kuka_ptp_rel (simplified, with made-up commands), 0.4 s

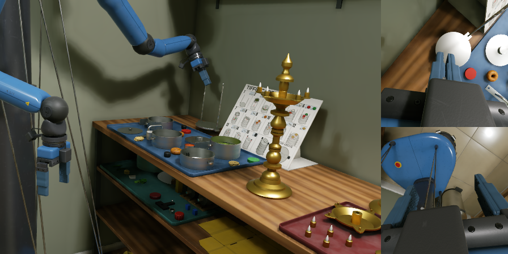R joints 0 -36 111 0 -75 0, 190 -216 851, 0 0 -100, 0 -100 0, 94. L joints 65 40 61 30 -91 -72, 438 723 1083, 52 -9 -85, -17 -98 -1, 5. Torso joints 845. Base. Camera 785 -1124 1308, -21 95 -24, 97 24 8

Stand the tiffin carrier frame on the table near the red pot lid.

R: PTP_REL {A1 0.13, A2 0.01, A3 -0.02, A4 0.01, A5 0.00, A6 -0.13}
L: PTP_REL {A1 -0.03, A2 -0.20, A3 -0.23, A4 0.10, A5 0.86, A6 1.24}
L: GRIP(0.3)
